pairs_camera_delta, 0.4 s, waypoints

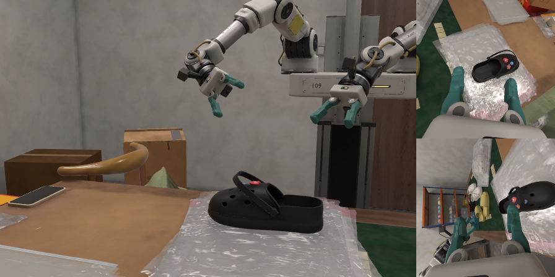R 47 -96 963, 38 56 -73, -57 77 29, 72. L 274 -42 892, -60 72 -35, -62 -14 77, 72. Camera 376, 0 -98 -18

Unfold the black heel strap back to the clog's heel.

R: position x=+0 y=+99 z=+19 | L: position x=+0 y=+99 z=+19
